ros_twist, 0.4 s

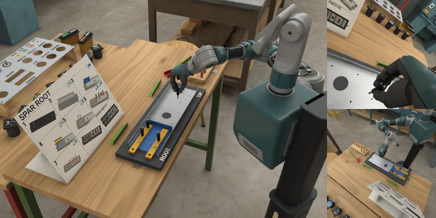R 495 38 129, 4 2 -100, 96 28 5, 4, tips 15 37 125, 24 56 126, 6 56 126, -10 40 61, -22 39 56. Base. Camera -437 768 1013, 63 -44 -64, -58 -82 0

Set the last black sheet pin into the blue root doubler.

twist: {linear: {x: -0.137, y: 0.201, z: -0.005}, angular: {x: 0.01, y: 0.01, z: 0.37}}
gripper: {position: 0.000}
thumb: {thumb_x: 0.000, thumb_y: 0.000, thumb_z: 0.000}
index: {index_x: 0.000, index_y: 0.000, index_z: 0.000}
middle: {middle_x: 0.000, middle_y: 0.000, middle_z: 0.000}
ring: {ring_x: 0.000, ring_y: 0.000, ring_z: 0.000}
little: {little_x: 0.000, little_y: 0.000, little_z: 0.000}
cmd_vel: {linear: {x: 0.000, y: 0.000}, angular: {z: 0.000}}
